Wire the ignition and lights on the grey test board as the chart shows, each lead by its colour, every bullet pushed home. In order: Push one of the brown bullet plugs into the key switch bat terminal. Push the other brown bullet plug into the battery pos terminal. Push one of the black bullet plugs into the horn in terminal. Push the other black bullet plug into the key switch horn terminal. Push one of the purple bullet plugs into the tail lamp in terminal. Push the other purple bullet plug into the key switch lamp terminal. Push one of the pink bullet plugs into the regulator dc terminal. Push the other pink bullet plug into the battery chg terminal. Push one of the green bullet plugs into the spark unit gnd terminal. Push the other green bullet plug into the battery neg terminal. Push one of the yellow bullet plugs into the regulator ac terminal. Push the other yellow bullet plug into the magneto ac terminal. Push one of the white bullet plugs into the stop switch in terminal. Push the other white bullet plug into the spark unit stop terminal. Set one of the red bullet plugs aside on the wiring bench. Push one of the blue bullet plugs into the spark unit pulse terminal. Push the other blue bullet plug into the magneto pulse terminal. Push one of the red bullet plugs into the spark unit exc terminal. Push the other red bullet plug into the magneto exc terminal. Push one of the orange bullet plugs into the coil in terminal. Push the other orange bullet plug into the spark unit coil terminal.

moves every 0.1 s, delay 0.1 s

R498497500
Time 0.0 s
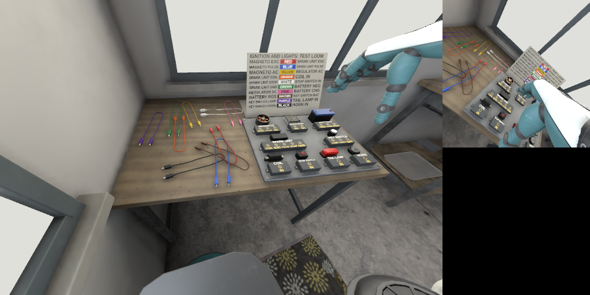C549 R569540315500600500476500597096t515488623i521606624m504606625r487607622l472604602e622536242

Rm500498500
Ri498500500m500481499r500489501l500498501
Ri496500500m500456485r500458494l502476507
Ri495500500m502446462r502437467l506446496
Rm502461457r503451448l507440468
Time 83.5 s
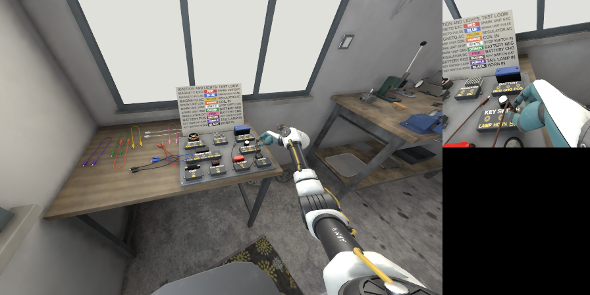C542 R554635404431572508510498600000t518537624i518557625m507545563r490543556l478542551e574609298

R502506501t501526488i503474487
R502507500t501528487i503473486
R502508500t502528487
R502509500
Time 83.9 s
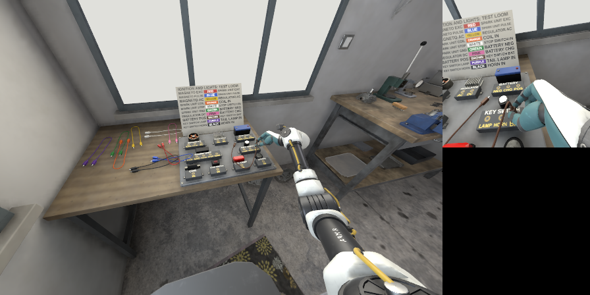C542 R554635404431571509510497599000t517537624i517557625m507545563r490543556l478542551e574610298

hold
R502509500
hold
hold
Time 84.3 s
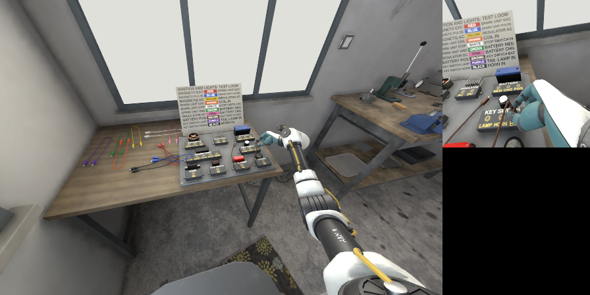C542 R554635404431571509510497599000t518537624i517557625m507545563r490543556l478542551e574610298

hold
R503509500
R504510499
hold
R503511499
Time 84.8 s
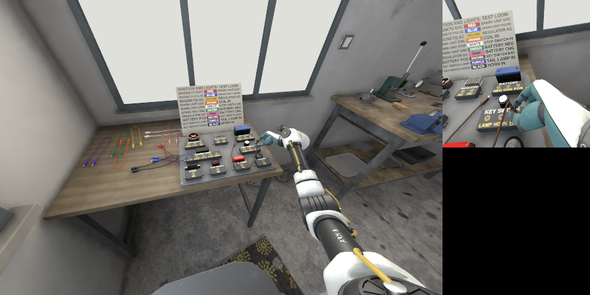C542 R554636404431571509510497599000t518537624i517557625m507545563r490543556l478542551e575610297

hold
hold
Rt501527487
hold
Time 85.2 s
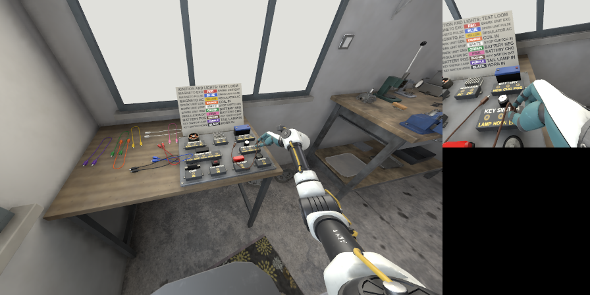C542 R554636404431571509510497599000t518537624i517557625m507545563r490543556l478542551e575610297

hold
R503511500t502531485i505469483
Rt502531484i505468482
R503512500t502532484
R502513500
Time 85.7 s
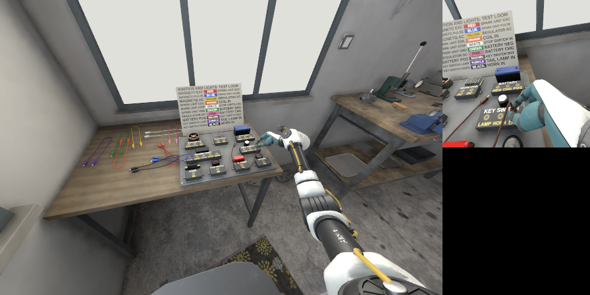C542 R554636404431571509510497599000t518537623i517557625m507545563r490543556l478542551e575610297

R502514500
hold
hold
hold
